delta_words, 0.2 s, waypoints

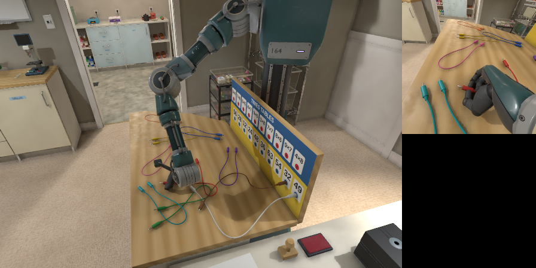R -163 694 687, -50 86 6, 12 0 99, 0, tips 18 35 105, 19 57 107, 7 44 64, -10 41 57, -21 41 52. Base. Camera 689, -2 55 84, 100 4 0

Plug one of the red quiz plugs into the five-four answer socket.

R up 6 near 1 tipaway 0 close 1t500508497i501493497m500501498r500500500l500500500 B500500500
